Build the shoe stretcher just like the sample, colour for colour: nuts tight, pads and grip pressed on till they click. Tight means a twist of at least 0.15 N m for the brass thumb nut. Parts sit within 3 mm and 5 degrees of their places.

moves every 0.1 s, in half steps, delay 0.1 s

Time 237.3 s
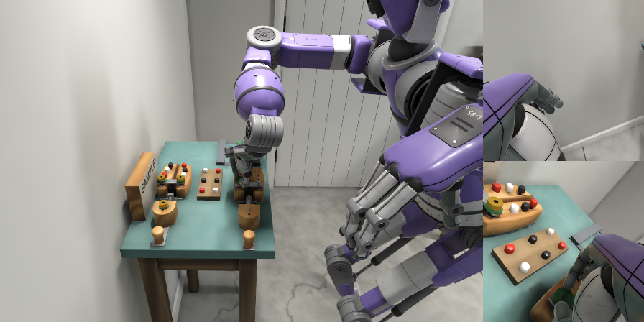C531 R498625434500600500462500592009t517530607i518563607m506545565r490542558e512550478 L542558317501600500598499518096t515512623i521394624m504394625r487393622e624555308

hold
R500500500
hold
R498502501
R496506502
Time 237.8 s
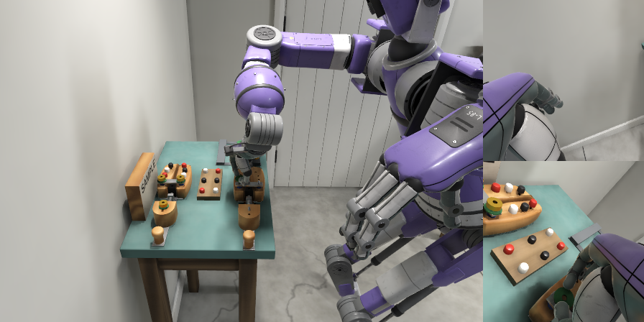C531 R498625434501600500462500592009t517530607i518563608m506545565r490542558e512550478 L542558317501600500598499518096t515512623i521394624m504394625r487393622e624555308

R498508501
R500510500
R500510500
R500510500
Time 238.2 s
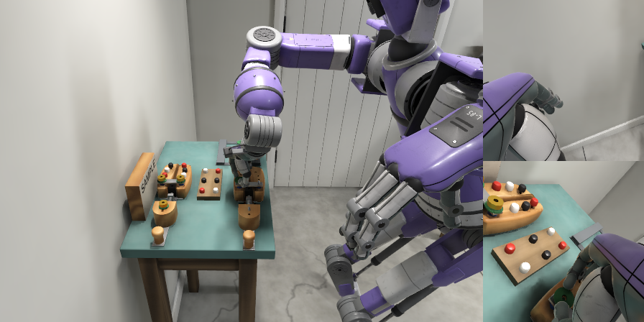C531 R497627434501600500462500592009t517530607i518563608m506545565r490542558e512551478 L542558317501600500598499518096t515512623i521394624m504394625r487393622e624555308

R500510500
R500496500
hold
hold
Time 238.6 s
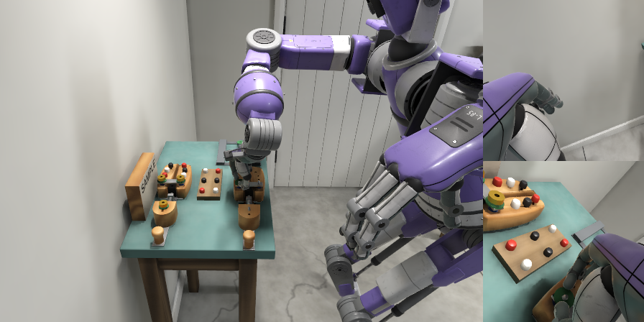C531 R497627434501600500462500592009t517530607i518563608m506545565r490542558e512551478 L542558317501600500598499518096t515512623i521394624m504394625r487393622e624555308

hold
Rt501505497i500496499
hold
R499496498
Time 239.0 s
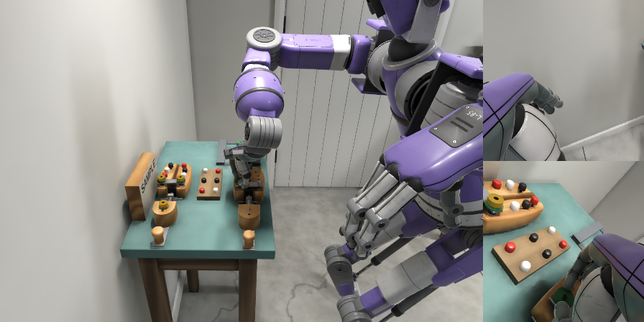C531 R497627434501600500462500592009t518530607i518563608m506545565r490542558e512551478 L542558317501600500598499518096t515512623i521394624m504394625r487393622e624555308

R498490496499500503500
R498488496
hold
R500498500
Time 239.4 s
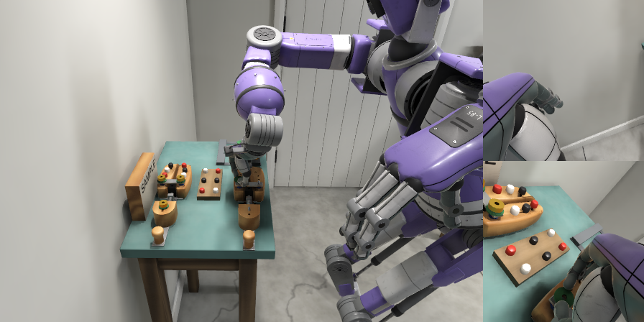C531 R497625433499600499462500592009t518530607i518563608m506545565r490542558e512550478 L542558317501600500598499518096t515512623i521394624m504394625r487393622e624555308

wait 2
R501502502
R503504501
R504506500502500499500
R502508499
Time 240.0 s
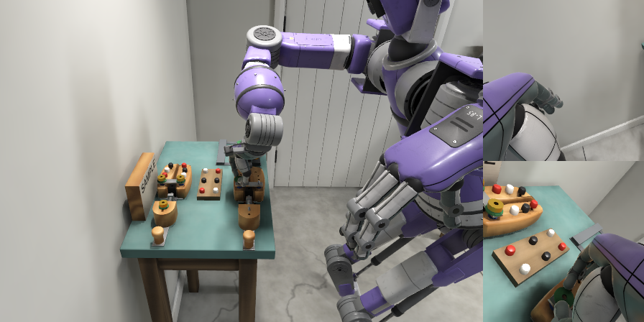C531 R497626434500600499462500592009t518530607i518563608m506545565r490542558e512550478 L542558317501600500598499518096t515512623i521394624m504394625r487393622e624555308

R500510500
R500510500
R500510500
R500498500t500503498
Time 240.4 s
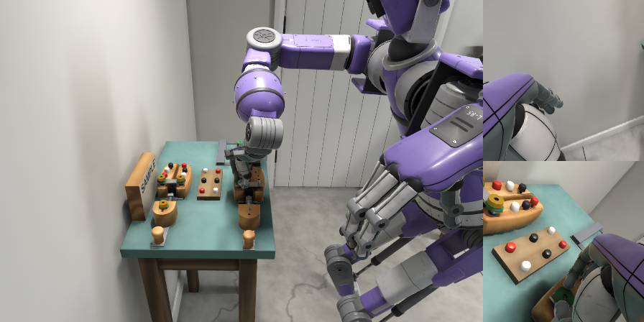C531 R497628434500600500462500592009t518530606i518564608m506545565r490542558e512551478 L542558317501600500598499518096t515512623i521394624m504394625r487393622e624555308

hold
hold
hold
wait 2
R499492498
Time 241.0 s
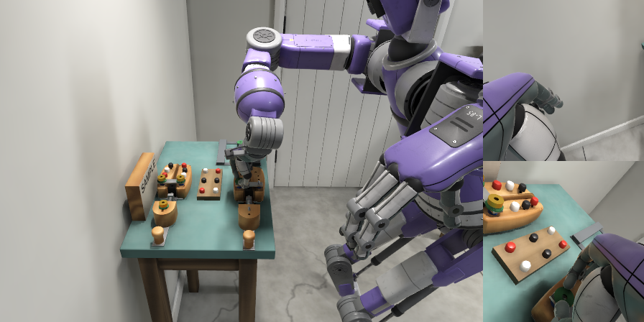C531 R497627434500600500462500592009t518530606i518564608m506545565r490542558e512551478 L542558317501600500598499518096t515512623i521394624m504394625r487393622e624555308

R499486498
R500490500
hold
R500500500
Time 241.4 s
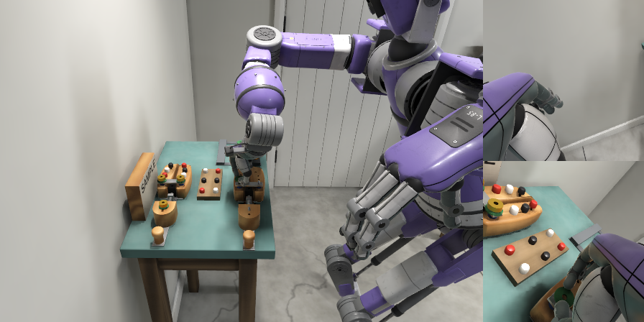C531 R497625434500600500462500592009t518530606i518564608m506545565r490542558e512550478 L542558317501600500598499518096t515512623i521394624m504394625r487393622e624555308

hold
R500500500
R498502501
R498506501
R498510501
R500510500
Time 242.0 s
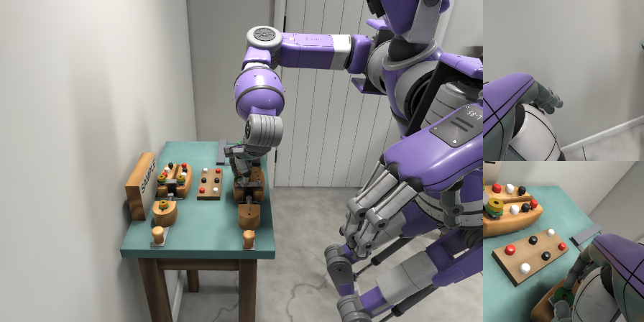C531 R497626434500600500462500592009t518530606i518564608m506545565r490542558e512550478 L542558317501600500598499518096t515512623i521394624m504394625r487393622e624555308

R500508500t499503499i501494498
R500508500
R500500500
hold
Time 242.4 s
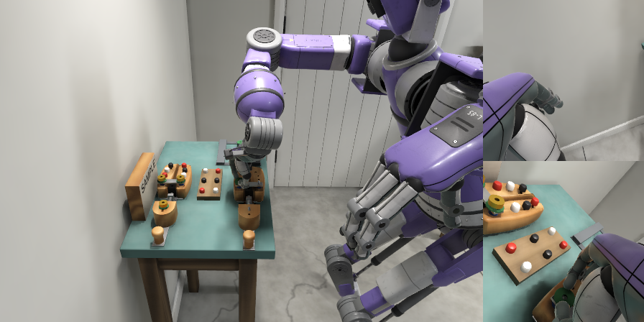C531 R497627434500600500462500592009t516530607i518563609m506545565r490542558e512551478 L542558317501600500598499518096t515512623i521394624m504394625r487393622e624555308

hold
hold
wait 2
R499492498
R501486497497500499500
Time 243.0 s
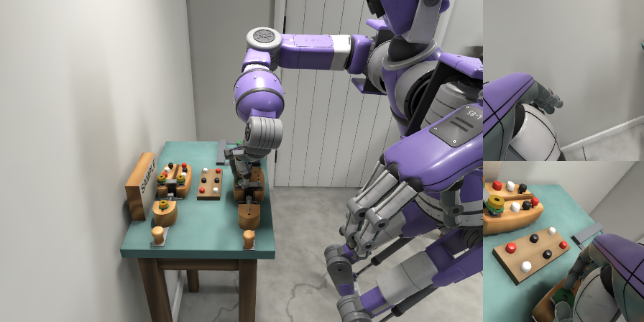C531 R497627434500600500462500592009t516530607i518563609m506545565r490542558e512551478 L542558317501600500598499518096t515512623i521394624m504394625r487393622e624555308

R502490499
hold
hold
hold
R500504500502502499500
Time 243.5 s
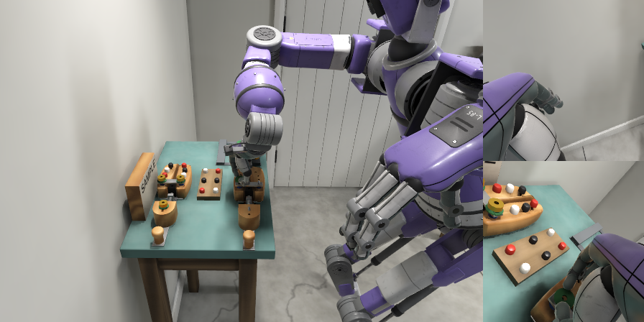C531 R497625433500600499462501592009t516530607i518563609m506545565r490542558e512550479 L542558317501600500598499518096t515512623i521394624m504394625r487393622e624555308

R499506498
R499508498
R500508500
R500510500
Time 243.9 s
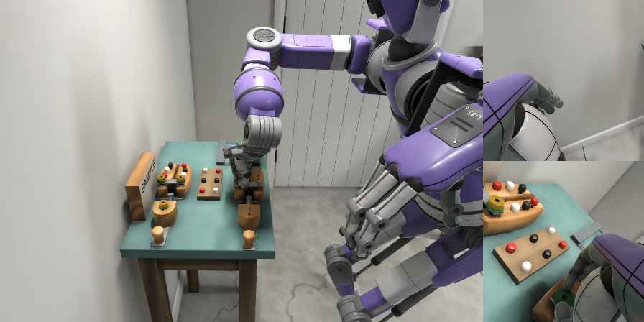C531 R497627433501600500462500593009t516530607i518563609m506545565r490542558e512551478 L542558317501600500598499518096t515512623i521394624m504394625r487393622e624555308

R500510500
R500500500
R500498500
hold
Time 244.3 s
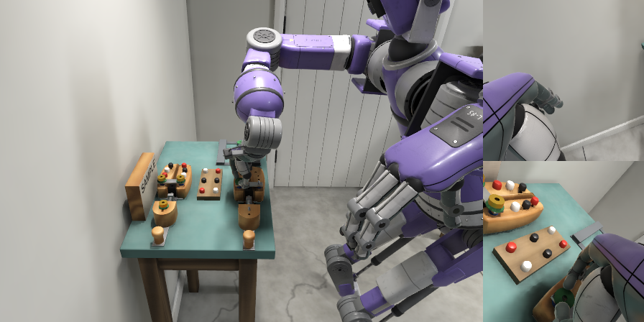C531 R497627433501600500462500593009t516529607i518562608m506545565r490542558e512551478 L542558317501600500598499518096t515512623i521394624m504394625r487393622e624555308

hold
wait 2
R501494502501498502500
R502488504t502504498
R500490504
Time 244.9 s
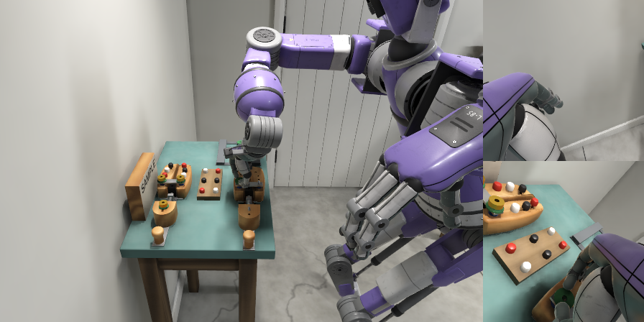C531 R497626434500600500462500592009t517529607i518562608m506545565r490542558e512550478 L542558317501600500598499518096t515512623i521394624m504394625r487393622e624555308

hold
R500500500
hold
hold
R501502502
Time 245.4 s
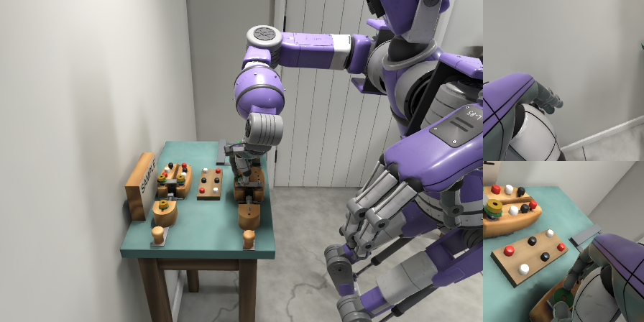C531 R497625434500600500462500592009t518529607i518562608m506545565r490542558e512550478 L542558317501600500598499518096t515512623i521394624m504394625r487393622e624555308

R500506504
R500508504
R501510502
R500510500
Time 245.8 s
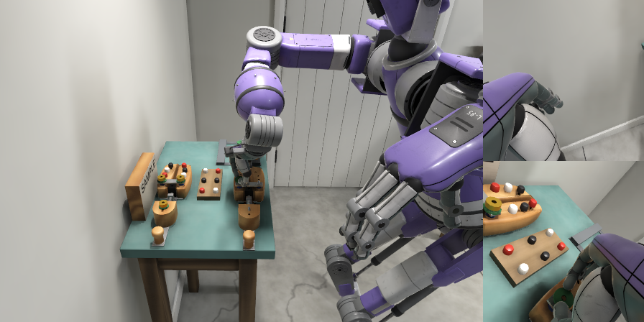C531 R497627435500600500462500592009t518529607i518562608m506545565r490542558e512551479 L542558317501600500598499518096t515512623i521394624m504394625r487393622e624555308

R499510498
R500498500
Rt499504497
hold
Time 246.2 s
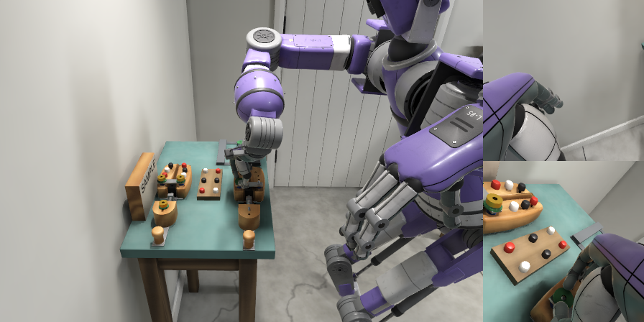C531 R497627435500600500462500592009t518529607i518562608m506545565r490542558e512551479 L542558317501600500598499518096t515512623i521394624m504394625r487393622e624555308

hold
hold
hold
R499494498
R500490496
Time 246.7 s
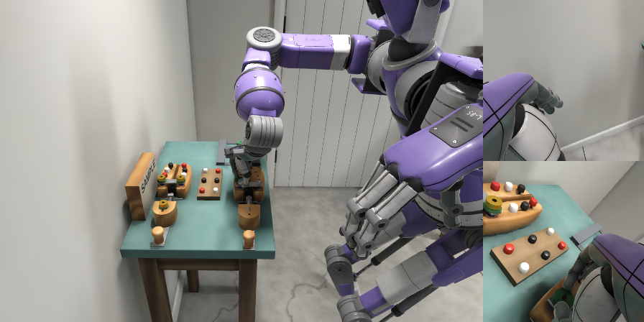C531 R497627435500600500462500592009t517530607i518562608m506545565r490542558e512551479 L542558317501600500598499518096t515512623i521394624m504394625r487393622e624555308

R500492496
hold
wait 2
R498500501
R497502499
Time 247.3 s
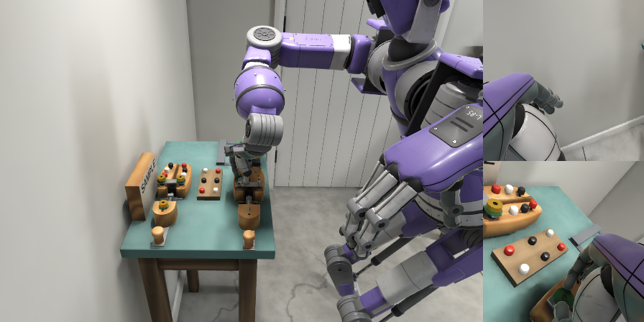C531 R497625434500600500462500592009t517530607i518562608m506545565r490542558e512550478 L542558317501600500598499518096t515512623i521394624m504394625r487393622e624555308

R497506497
R497510499
R498510501
R500510500
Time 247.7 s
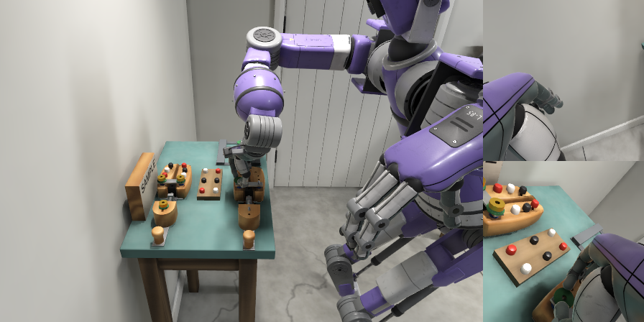C531 R497627434500600500462500592009t517530607i518562608m506545565r490542558e512551478 L542558317501600500598499518096t515512623i521394624m504394625r487393622e624555308

R500510500
R500500500
R500496500
hold
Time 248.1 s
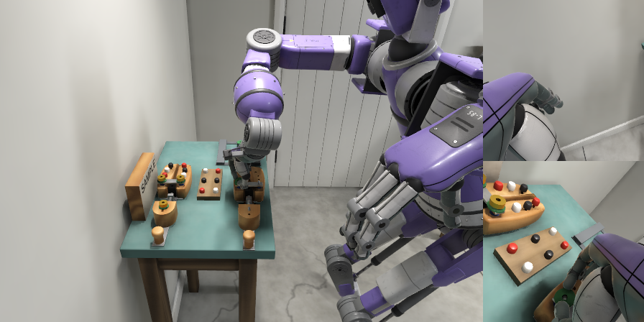C531 R497627434500600500462500592009t517530606i518563609m506545565r490542558e512551478 L542558317501600500598499518096t515512623i521394624m504394625r487393622e624555308

hold
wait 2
R503494501
R504488500
R503490501499502498500
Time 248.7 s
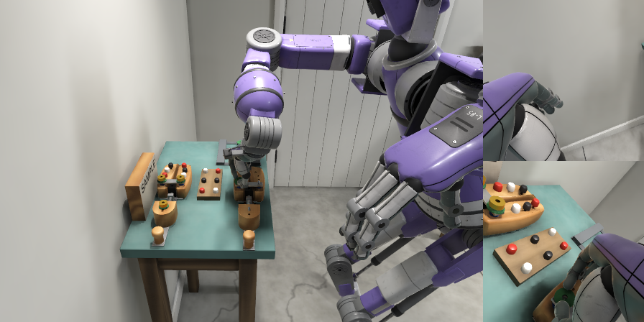C531 R497626434500600500462500592009t517530606i518563609m506545565r490542558e512550478 L542558317501600500598499518096t515512623i521394624m504394625r487393622e624555308

hold
R500500500500500500500
hold
hold
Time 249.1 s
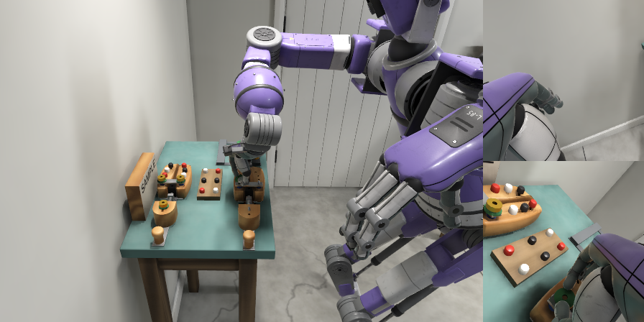C531 R497625434500600500462500593009t517530606i518563609m506545565r490542558e512550478 L542558317501600500598499518096t515512623i521394624m504394625r487393622e624555308

R502502499
R503504497
R503508497
R499510498t499503499i501494497
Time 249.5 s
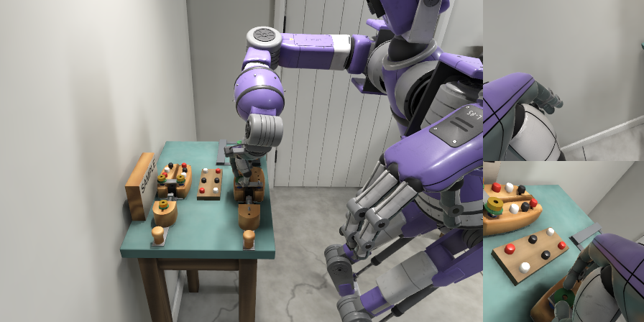C531 R497626433500600500462500593009t517530606i518563609m506545565r490542558e512551478 L542558317501600500598499518096t515512623i521394624m504394625r487393622e624555308

R500510500
R500510500
R500500500
hold
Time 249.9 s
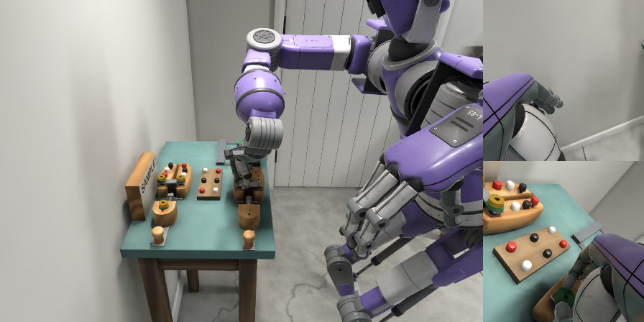C531 R497627433500600500462500593009t516529607i518562607m506545565r490542558e512551478 L542558317501600500598499518096t515512623i521394624m504394625r487393622e624555308

hold
hold
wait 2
R499494503
R497488503
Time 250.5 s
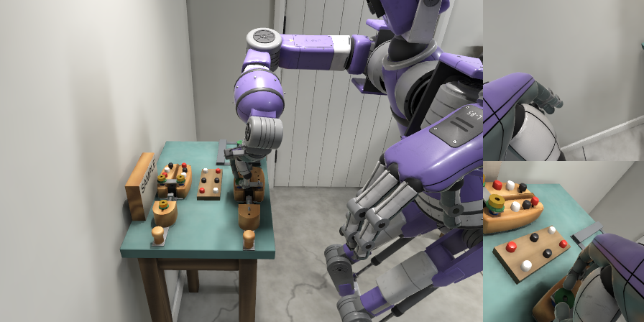C531 R497627433500600500462500593009t516529607i518562607m506545565r490542558e512551478 L542558317501600500598499518096t515512623i521394624m504394625r487393622e624555308

R497490503t501504497i501496498
hold
hold
hold
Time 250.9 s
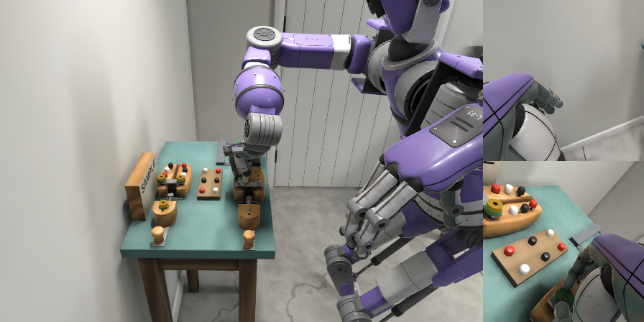C531 R497625434500600500462500593009t517530607i518562608m506545565r490542558e512550479 L542558317501600500598499518096t515512623i521394624m504394625r487393622e624555308

R503502501
R503504503
R502506504
R501508502
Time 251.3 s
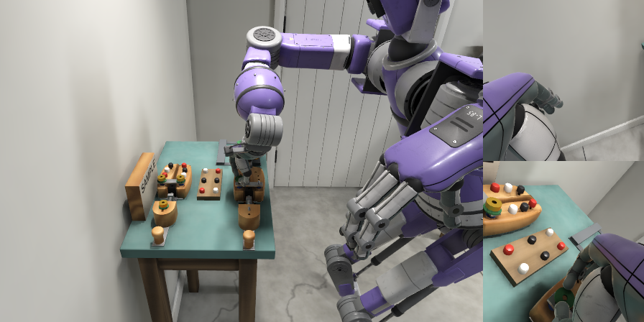C531 R497626434500600500462500593009t517530607i518562608m506545565r490542558e512551479 L542558317501600500598499518096t515512623i521394624m504394625r487393622e624555308

R500510500
R500510500500498500500
R500500500500500500500
hold
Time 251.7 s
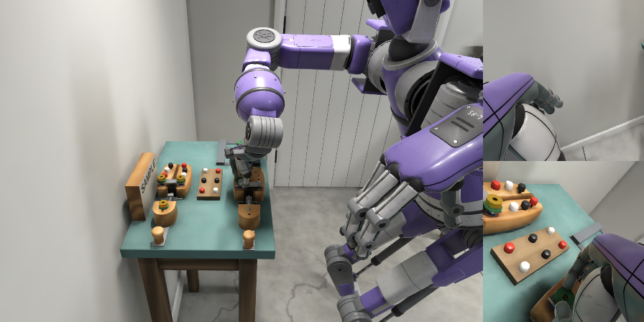C531 R497627434500600500462500592009t517530607i518563607m506545565r490542558e512551479 L542558317501600500598499518096t515512623i521394624m504394625r487393622e624555308

hold
hold
hold
hold
R497494499500498500500
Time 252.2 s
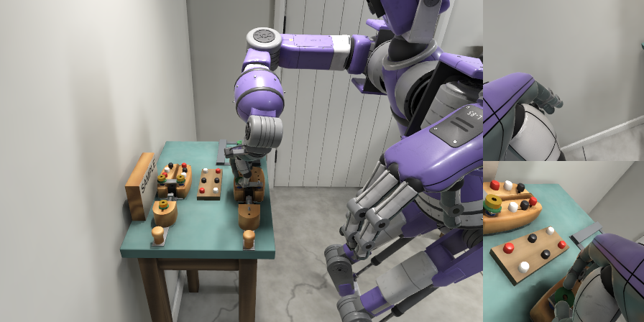C531 R497627434500600500462500593009t517530607i518563607m506545565r490542558e512551479 L542558317501600500598499518096t515512623i521394624m504394625r487393622e624555308

R497488497
hold
hold
R500500500
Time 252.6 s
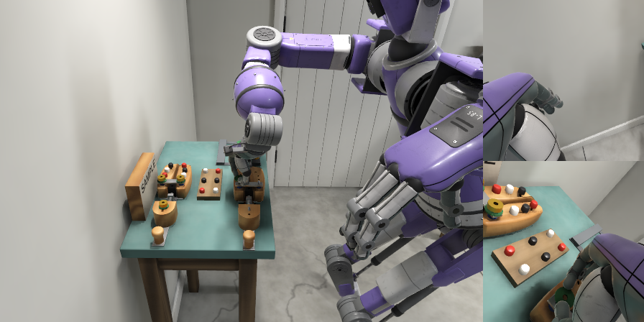C531 R497625434500600500461500592009t517530607i518563607m506545565r490542558e512550479 L542558317501600500598499518096t515512623i521394624m504394625r487393622e624555308

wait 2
R500504500
R498508501
R497508499
R499508498
R500510500
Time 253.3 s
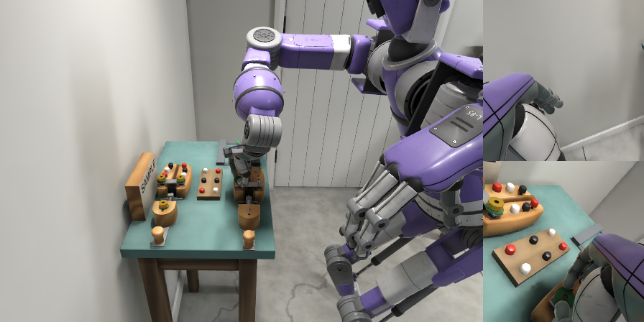C531 R497627434500600500461500592009t517530607i518563607m506545565r490542558e512551478 L542558317501600500598499518096t515512623i521394624m504394625r487393622e624555308

R500510500
R500500500
hold
hold
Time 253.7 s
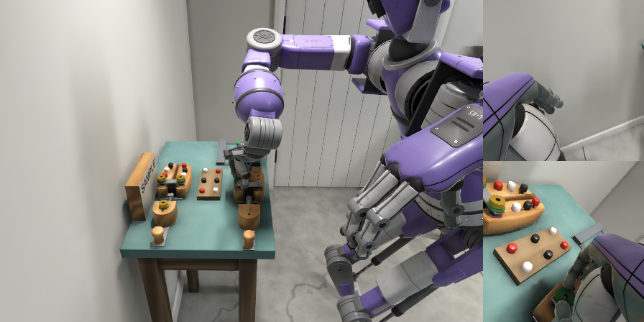C531 R497627434500600500461500592009t517530606i518563607m506545565r490542558e512551478 L542558317501600500598499518096t515512623i521394624m504394625r487393622e624555308

hold
hold
hold
R500494500
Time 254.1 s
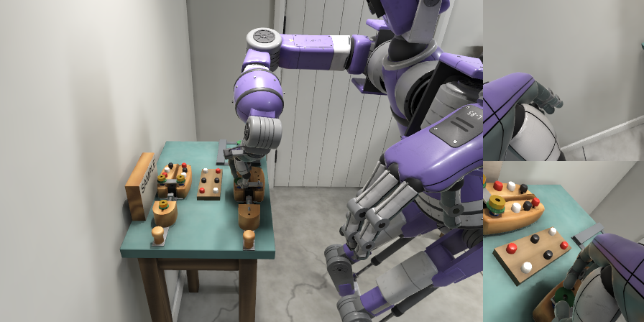C531 R497627434500600500461500592009t517530607i518563607m506545565r490542558e512551478 L542558317501600500598499518096t515512623i521394624m504394625r487393622e624555308

R502488499
R502490499
hold
R500498500
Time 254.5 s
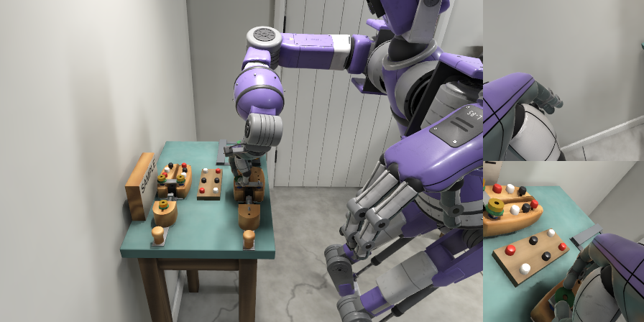C531 R497625434500600500461500592009t517530607i518563607m506545565r490542558e512550478 L542558317501600500598499518096t515512623i521394624m504394625r487393622e624555308

hold
R500500500
R500502500493500505500
R503506501488500512500
R503506503485500515500
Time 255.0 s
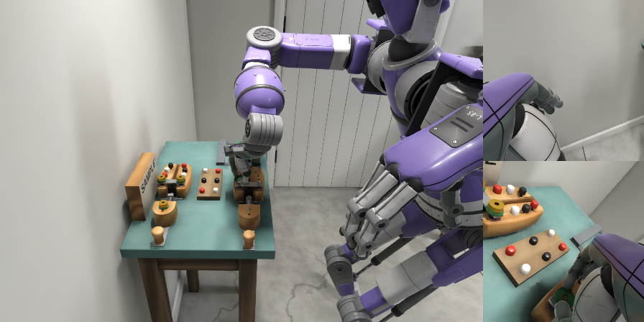C531 R497626434498600497461502592009t517530607i518563607m506545565r490542558e512550481 L542558317501600500598499518096t515512623i521394624m504394625r487393622e624555308

R502506504484500513500
hold
hold
R501500497498500501500
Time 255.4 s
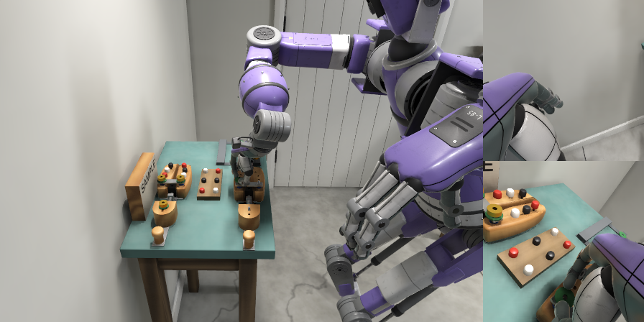C531 R497627434490599488461507592009t517530607i518563607m506545565r490542558e513551484 L542558317501600500598499518096t515512623i521394624m504394625r487393622e624555308

hold
hold
hold
R498502501
R498504501
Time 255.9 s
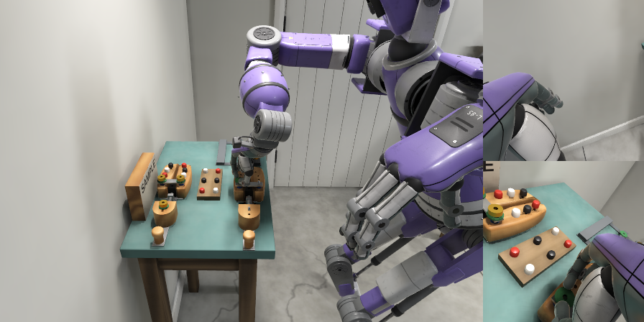C531 R497627433490599487461508592009t517530607i518563607m506545565r490542558e513551484 L542558317501600500598499518096t515512623i521394624m504394625r487393622e624555308

R501506502
R501506502
R500508500
R500508500
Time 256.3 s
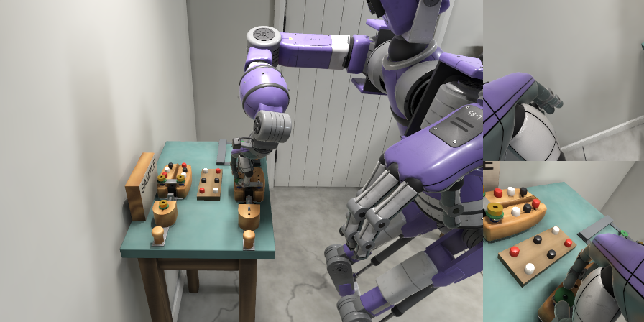C531 R497628434490599488461508592009t517530607i518563607m506545565r490542558e513552484 L542558317501600500598499518096t515512623i521394624m504394625r487393622e624555308

R500508500
R500508500
hold
hold
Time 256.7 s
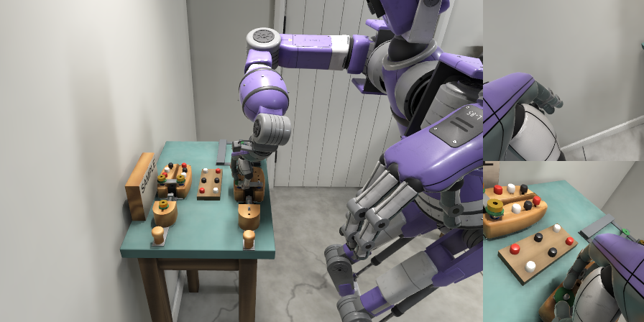C531 R497629434490599488461508592009t517530607i518563607m506545565r490542558e513552484 L542558317501600500598499518096t515512623i521394624m504394625r487393622e624555308

hold
Rt501503498i500496499
Rt500501500i500499500
Rt500499500i500501500
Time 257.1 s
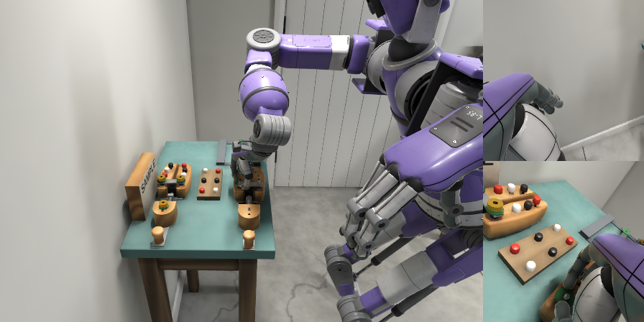C531 R497629434490599488461508592009t517530607i518563607m506545565r490542558e513552484 L542558317501600500598499518096t515512623i521394624m504394625r487393622e624555308

hold
Rt500498500i500502500
Rt500497500i500503500
Rt499494500i499507500m500499504r500499503
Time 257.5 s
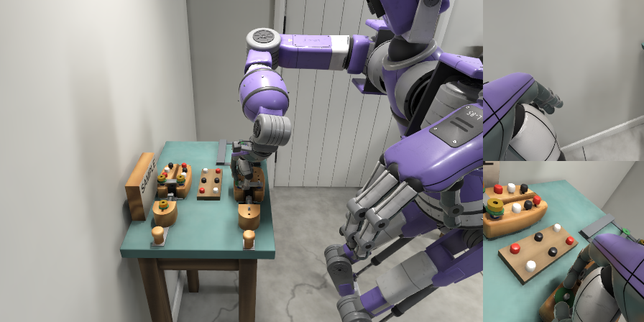C531 R497629434490599488461508592011t517529607i518564607m506545565r490542558e513552484 L542558317501600500598499518096t515512623i521394624m504394625r487393622e624555308

Rm500500506r500499505
Rm500500506r500499506
Rt500499500m500499505r500499505
R500498500
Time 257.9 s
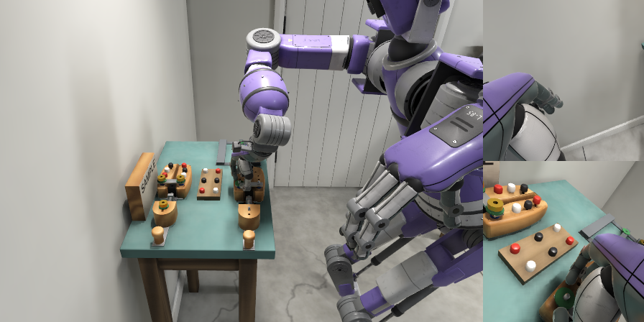C531 R497629434490599488461508592020t516523607i517571608m506544571r490541563e513552484 L542558317501600500598499518096t515512623i521394624m504394625r487393622e624555308

R500486500m500499502r500500502
R501472502m500500501
R500472526502500499500
R500482556506500498500
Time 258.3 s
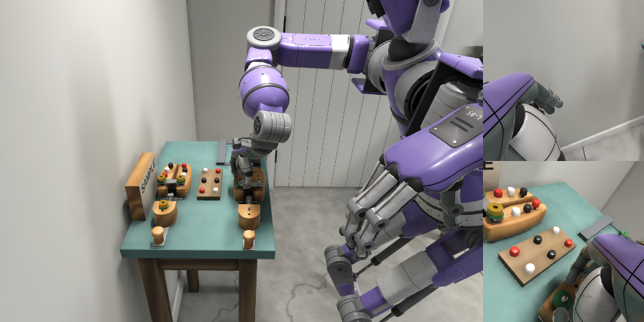C531 R497626434490599488461507592019t516523607i517571608m506543574r490540566e513550486 L542558317501600500598499518096t515512623i521394624m504394625r487393622e624555308

R500500582505500496500
R500512598505502496500
R501518601507502495500
R500518604507500495500
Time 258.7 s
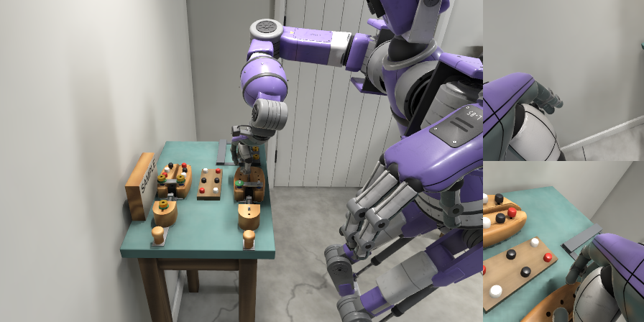C531 R497626452492599491462505592019t516523607i517571608m506543574r490540566e517548503 L542558317501600500598499518096t515512623i521394624m504394625r487393622e624555308

R500518604507500495500e535492574
R501518601507500495500
R500520602507500495500
R501520600507500495500
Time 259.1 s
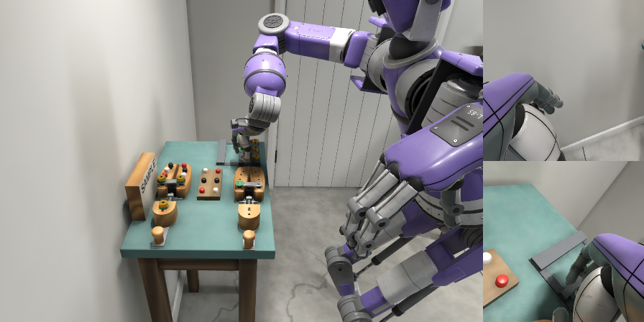C531 R498630475496600496462503592019t516523607i517571608m506543574r490540566e526548519 L542558317501600500598499518096t515512623i521394624m504394625r487393622e624554308

R501516595507500495500
R501516586505502496500
R500518563504502498500e538524543
R500520537504500498500
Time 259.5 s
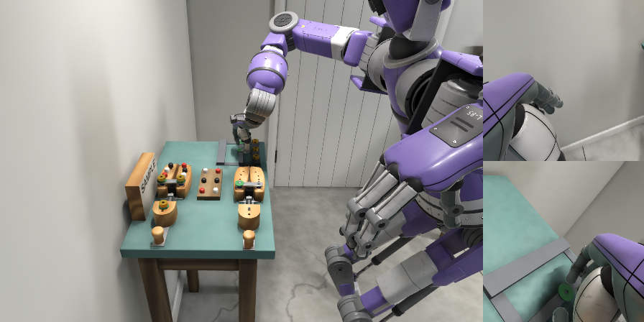C531 R498634494500600499462501593019t517523607i517571608m506543574r490540566e535550531 L542558317501600500598499518096t515512623i521394624m504394625r487393622e624555308

R500514515
hold
hold
R500500500
